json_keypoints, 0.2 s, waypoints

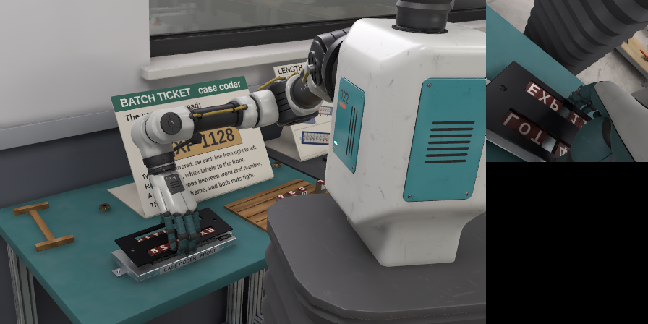R 264 -378 47, 9 -14 -99, -50 85 -17, 86, tips 15 -3 125, 21 97 125, 4 98 126, -13 98 122, -28 93 108. Base. Camera 343 640 637, -19 -90 -38, -98 18 5
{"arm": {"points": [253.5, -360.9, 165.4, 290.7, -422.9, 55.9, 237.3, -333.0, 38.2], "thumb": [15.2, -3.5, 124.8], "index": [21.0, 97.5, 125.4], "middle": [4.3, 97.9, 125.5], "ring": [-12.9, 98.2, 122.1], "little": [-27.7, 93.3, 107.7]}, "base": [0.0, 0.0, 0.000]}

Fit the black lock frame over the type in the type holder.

{"arm": {"points": [253.5, -360.4, 164.1, 287.2, -415.9, 53.4, 241.3, -338.7, 38.1], "thumb": [15.3, 31.1, 124.8], "index": [20.4, 76.0, 126.5], "middle": [5.0, 86.9, 125.3], "ring": [-12.5, 93.7, 122.5], "little": [-27.6, 93.3, 108.0]}, "base": [0.0, 0.1, 0.000]}
